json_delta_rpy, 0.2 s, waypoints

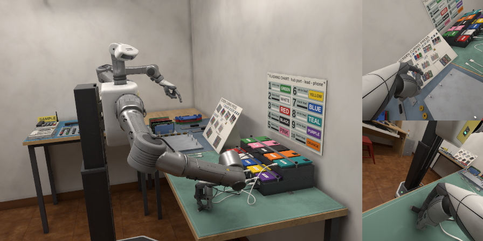R 309 -480 6, -11 -9 -99, -46 89 -3, 0, tips 18 42 122, 19 59 123, 7 47 71, -11 44 63. L 379 406 283, 0 0 -100, -97 23 0, 0, tips 27 -86 102, 31 -119 131, 6 -43 70, -10 -41 63. Base. Camera -4 -1508 633, 22 95 -24, 97 -24 -5

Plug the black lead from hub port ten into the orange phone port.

{"right": {"position": {"x": 0.9, "y": -1.7, "z": 15.9}, "rotation": {"roll": -0.1, "pitch": -0.2, "yaw": 4.8}, "thumb": {"thumb_x": 0.9, "thumb_y": 7.4, "thumb_z": -2.6}, "index": {"index_x": 1.1, "index_y": -6.3, "index_z": -2.9}, "middle": {"middle_x": 0.0, "middle_y": 0.0, "middle_z": -2.1}, "ring": {"ring_x": 0.0, "ring_y": 0.6, "ring_z": -1.6}}, "left": {"position": {"x": 0.0, "y": 0.1, "z": 0.1}, "thumb": {"thumb_x": 0.0, "thumb_y": 0.5, "thumb_z": 0.8}, "index": {"index_x": 0.0, "index_y": 0.2, "index_z": 0.1}, "middle": {"middle_x": 0.7, "middle_y": 0.2, "middle_z": -1.4}, "ring": {"ring_x": 0.0, "ring_y": 0.0, "ring_z": -0.1}}, "base": {"forward": 0.1, "left": 0.1, "turn_left": 0.0}}
